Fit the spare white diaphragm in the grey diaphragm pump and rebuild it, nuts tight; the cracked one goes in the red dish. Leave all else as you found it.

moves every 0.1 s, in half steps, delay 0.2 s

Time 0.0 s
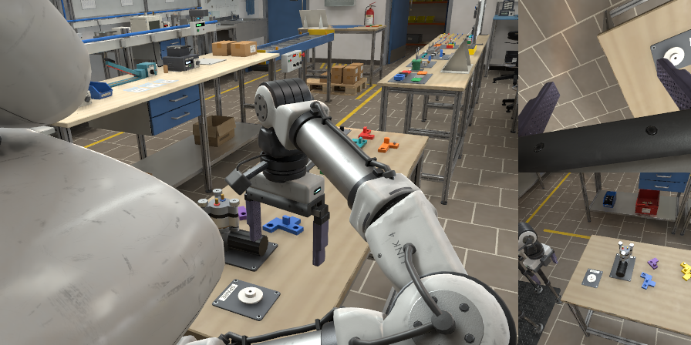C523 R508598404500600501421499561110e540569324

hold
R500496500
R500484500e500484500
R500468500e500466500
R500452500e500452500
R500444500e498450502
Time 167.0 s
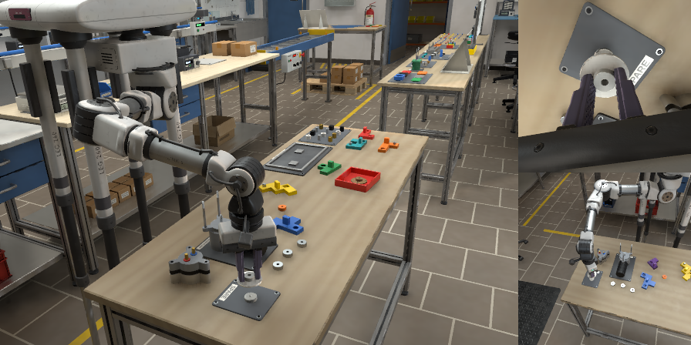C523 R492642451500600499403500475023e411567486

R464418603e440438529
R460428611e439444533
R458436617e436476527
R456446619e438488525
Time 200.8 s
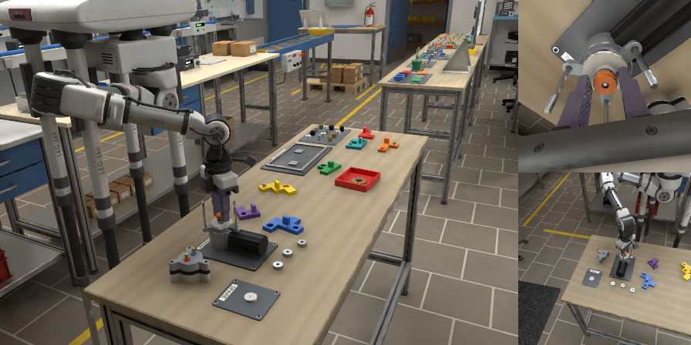C523 R472637505500600501559501419030e386553496

R500500500502374500500e498512498
R500500500502372500500
R500500500500372500500
R500500500500372500500e498518496
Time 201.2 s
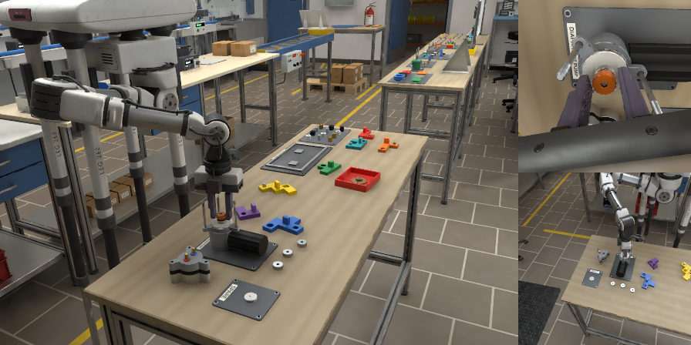C523 R472637505500600501599500489030e385556495

R500500500500372502500
R500500500500372502500e500506498
R500502500502372500500
R500500498502372500500e496510500
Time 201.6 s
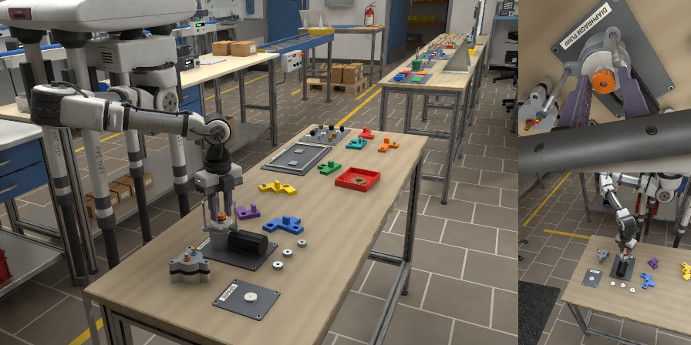C523 R472637505499600500570501571030e385559494

R500500500502372500500
R500500500500372500500e498506500
R500500500500372500500
R500500500500372500500
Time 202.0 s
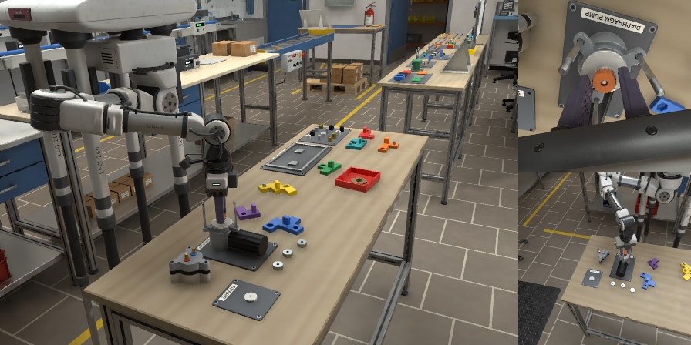C523 R472637505500600500488500599030e384562494

R500500500500372502500e498510498
R500500500500372502500
R502500500502372500500e500504500
R502500500502372500500
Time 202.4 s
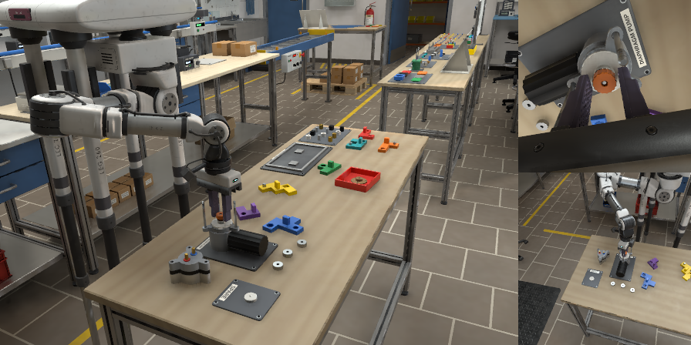C523 R472637505500600499415501553030e383564494

R500500500500372500500
R500500502500372500500e498506500
R500500500502372500500
R500500500502372502500
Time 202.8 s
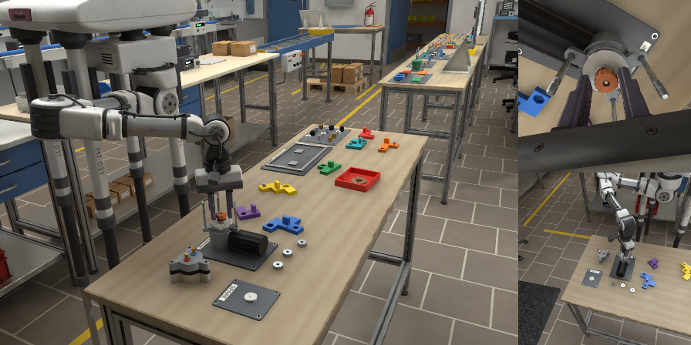C523 R473637505501600500406501466030e383566494

R500500500502380500469e500506500
R500500500500420500500
hold
R500500500500494500500
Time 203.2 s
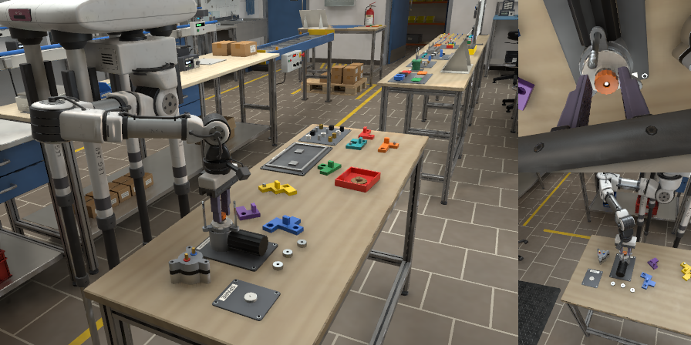C523 R473637505500600501463501407030e383568494

hold
hold
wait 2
R500500502500546500500
R500500502500592498500
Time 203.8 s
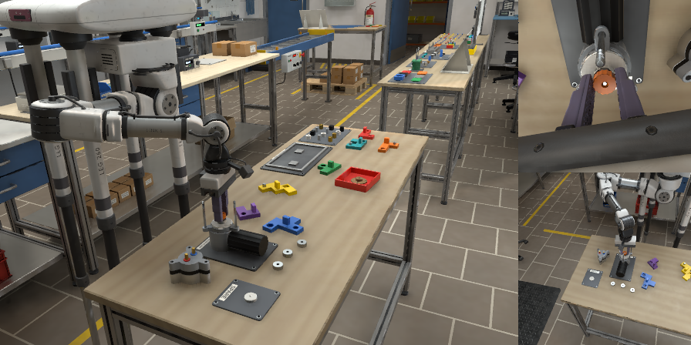C523 R472637504500600500470500405024e383567494

R500500502500616498500e500492502
R500500502500618500500
R502500502498618500500
R502500502498618500500e502496498
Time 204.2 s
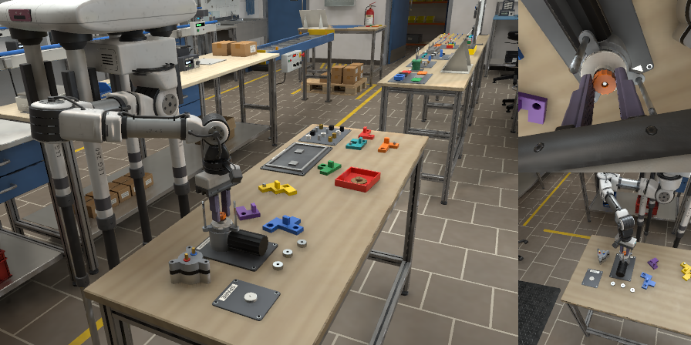C523 R472637504501600500428500431024e383567494

R502500502498618500500e504486500
R502500502498620500500
R502500502498620500500e504488500
R502500502498618498500
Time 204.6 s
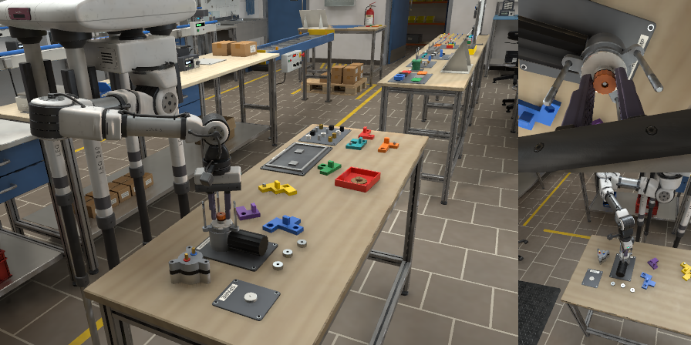C523 R472637504500600500400500506024e383565494

R502500502498618498500e504490500
R502500502498618498500
R504500502498620498500e504488500
R504500502498620498500
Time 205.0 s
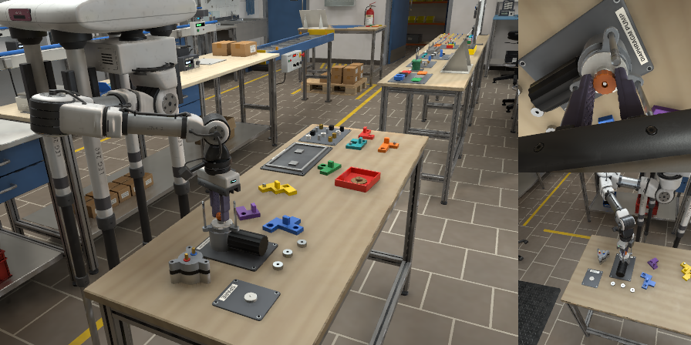C523 R472637504500600499436500577024e384563494

R504500502498618498500e504484502
R504500502498614498500
R504500500496594500500
R504500500498570500500
